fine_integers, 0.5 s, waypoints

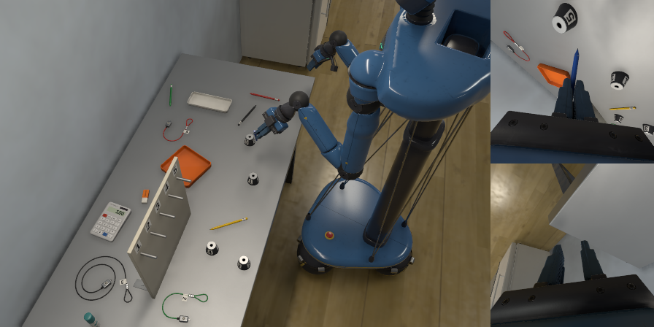R 452 -257 89, 46 -5 -89, 39 91 15, 30. L 437 269 139, 53 42 -74, -83 43 -35, 8. Base. Camera -141 1256 1476, 33 -50 -80, -85 -52 -2
45213,-25733,8948,5765,26040,710,2990,43655,26943,13939,-13702,19736,550,767,0,0,0

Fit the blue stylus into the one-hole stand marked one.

45225,-25735,8941,5766,26041,705,2990,38649,37024,13627,-13764,18429,6662,0,-6,3,0
